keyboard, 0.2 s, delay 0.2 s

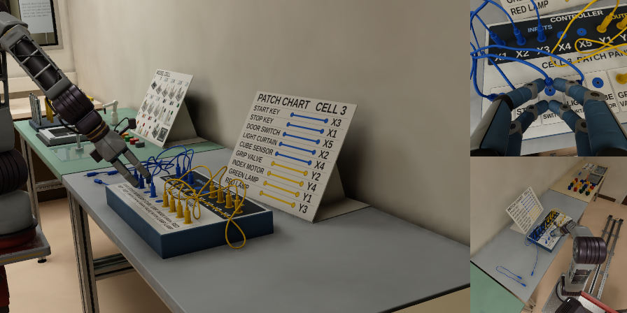R -271 414 1542, 54 82 19, 31 2 -95, 9, tips 18 -11 147, 18 13 147, -18 6 146, -18 -7 146. Base. Camera 510, -1 23 97, 100 6 0

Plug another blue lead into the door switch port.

> f5 w1 x9
